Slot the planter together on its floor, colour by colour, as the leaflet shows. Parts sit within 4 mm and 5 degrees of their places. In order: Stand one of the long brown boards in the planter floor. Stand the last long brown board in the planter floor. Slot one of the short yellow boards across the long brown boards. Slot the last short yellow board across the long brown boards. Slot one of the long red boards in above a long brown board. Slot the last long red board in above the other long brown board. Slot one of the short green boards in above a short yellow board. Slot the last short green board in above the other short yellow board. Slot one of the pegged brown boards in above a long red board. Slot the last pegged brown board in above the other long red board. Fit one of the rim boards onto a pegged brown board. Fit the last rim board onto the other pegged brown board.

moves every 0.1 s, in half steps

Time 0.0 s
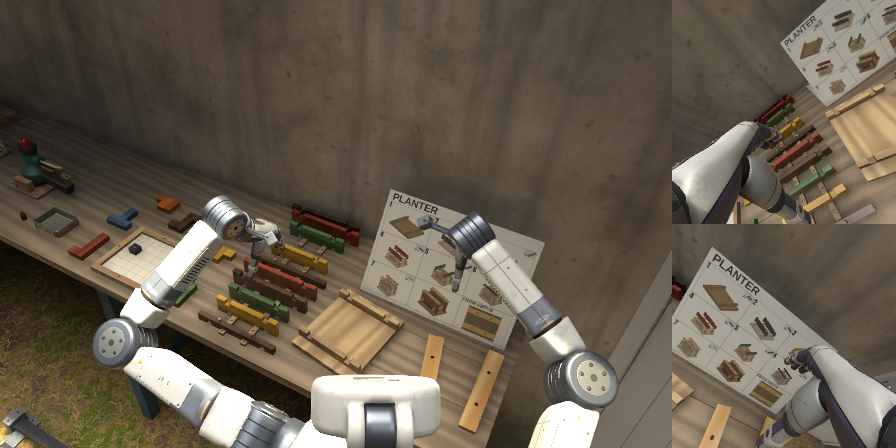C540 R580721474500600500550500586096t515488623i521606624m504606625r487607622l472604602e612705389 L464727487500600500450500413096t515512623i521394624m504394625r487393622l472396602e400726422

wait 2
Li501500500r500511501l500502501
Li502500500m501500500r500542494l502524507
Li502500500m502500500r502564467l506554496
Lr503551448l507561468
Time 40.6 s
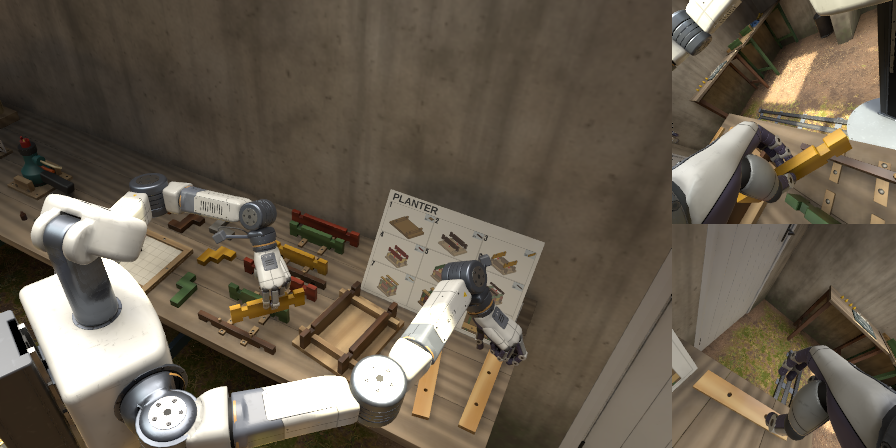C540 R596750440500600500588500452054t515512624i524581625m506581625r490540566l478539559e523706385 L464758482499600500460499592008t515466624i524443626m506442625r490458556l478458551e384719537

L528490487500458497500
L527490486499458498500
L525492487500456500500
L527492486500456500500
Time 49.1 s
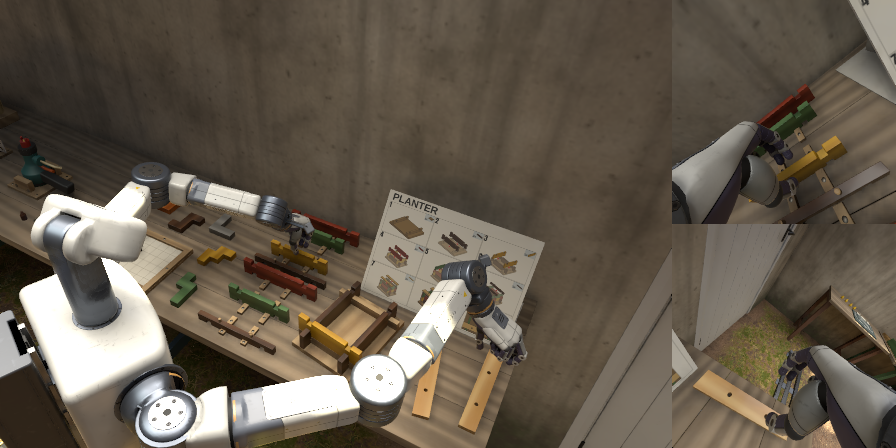C540 R596750440500600501588500452054t515512624i524581625m506581625r490540566l478539559e523706385 L480769545500600500452500413024t515473624i524434626m506434626r490460566l479461559e386712538

hold
hold
hold
L500514500
L500528500t500495500i500506500m500506500
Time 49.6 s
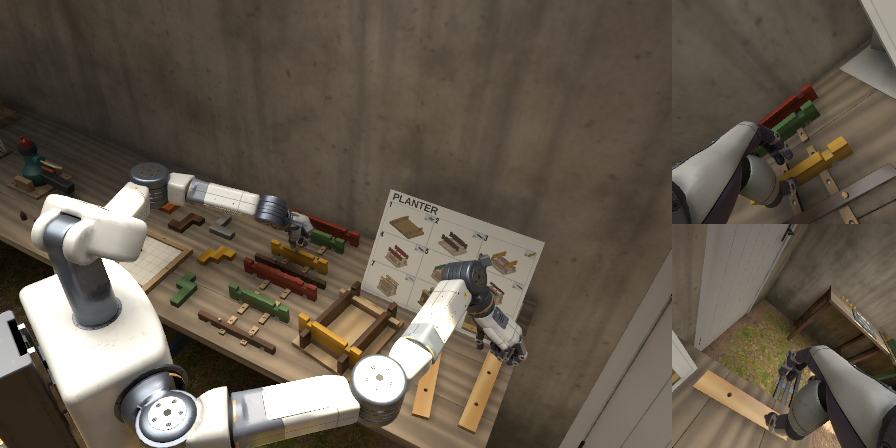C540 R596750439500600501588500452054t515512624i524581625m506581625r490540566l478539559e523706385 L480771547500600500452500412024t515473624i524434626m506434626r490460566l479461559e385713538

L500538500
L500534500t500495500i500506500m500506500
L500524500t500496500i500506500m500506500
Lt500496500i500506500m500506500
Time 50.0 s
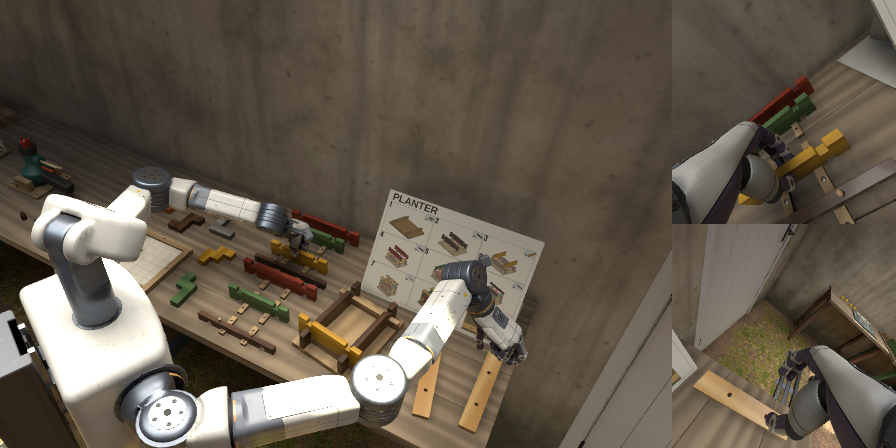C540 R596750440500600500588500452054t515512624i524581625m506581625r490540566l478539559e523706385 L479777547500600500452500412012t515468624i524441626m506441626r490460566l479461559e385716538

Lt500500499i499502499m500501499
Lt501490497i498505498m500504497r500500499
Lt502480493i498509496m499508495r500500497l501499498
Lt503473490i498512495m499511494
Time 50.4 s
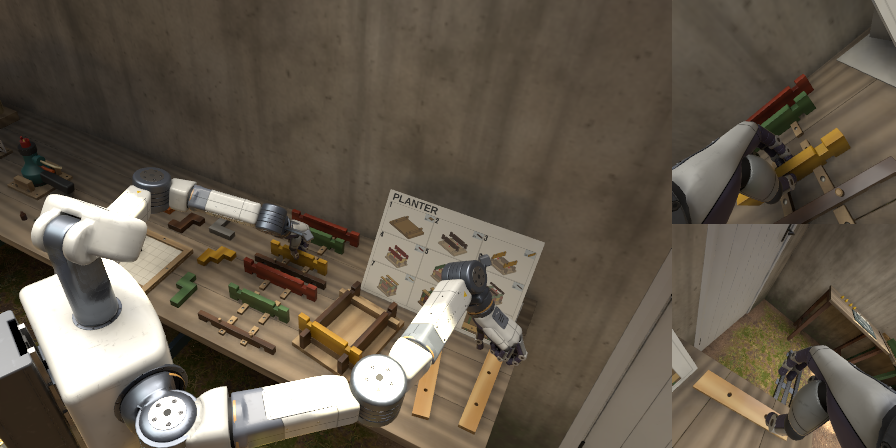C540 R596750440500600500588500452054t515512624i524581625m506581625r490540566l478539559e523706385 L479777547500600500452500412009t515467624i524443626m506442625r490460565l479461559e385716538

Lt503475490r500500497l501499497
L500490500i497513495m499512495r500500497
L500476500l500500498
L507452495r500500497l500500498
